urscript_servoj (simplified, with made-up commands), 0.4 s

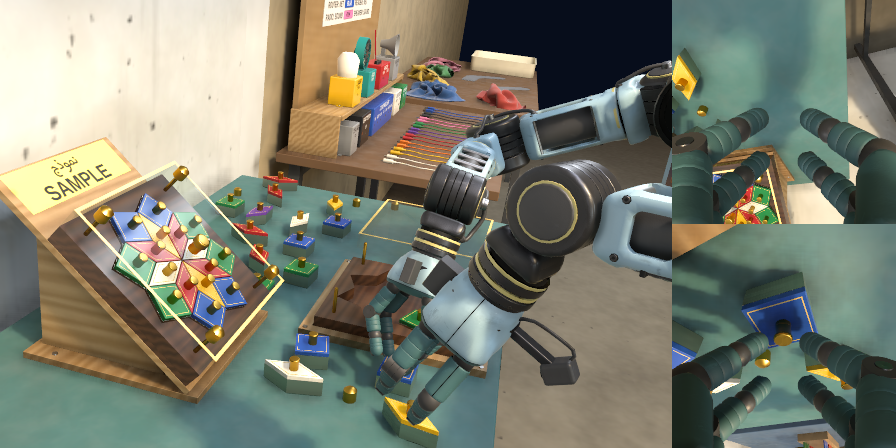R joints 62 24 -81 100 -124 68 111, 465 42 59, 24 34 -91, -82 58 0, 21, tips 19 -18 131, 19 19 131, -19 19 131, -19 -18 131. L joints 109 82 -112 121 -93 62 100, 474 291 174, 37 -21 -91, 50 87 0, 21, tips 19 19 131, 19 -19 131, -19 -19 131, -19 19 131. Torso joints 716. Base. Camera 557 814 522, 1 -93 -36, -99 -5 10
right: servoj([1.0832, 0.4124, -1.4208, 1.7525, -2.1729, 1.1897, 1.9439])
right: rq_move(207)
right: set_thumb([0.019, -0.018, 0.131])
right: set_index([0.019, 0.019, 0.131])
right: set_middle([-0.019, 0.019, 0.131])
right: set_ring([-0.019, -0.018, 0.131])
left: servoj([1.9020, 1.4243, -1.9478, 2.1072, -1.6302, 1.0740, 1.7422])
left: rq_move(207)
left: set_thumb([0.019, 0.019, 0.131])
left: set_index([0.019, -0.019, 0.131])
left: set_middle([-0.019, -0.019, 0.131])
left: set_ring([-0.019, 0.019, 0.131])
set_torso([0.716])
set_base([0.000, 0.000, 0.0000])

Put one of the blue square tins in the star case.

right: servoj([1.0709, 0.4104, -1.4290, 1.7425, -2.1869, 1.1750, 1.9426])
right: rq_move(221)
right: set_thumb([0.019, -0.012, 0.130])
right: set_index([0.019, 0.014, 0.131])
right: set_middle([-0.019, 0.014, 0.131])
right: set_ring([-0.019, -0.014, 0.131])
left: rq_move(206)
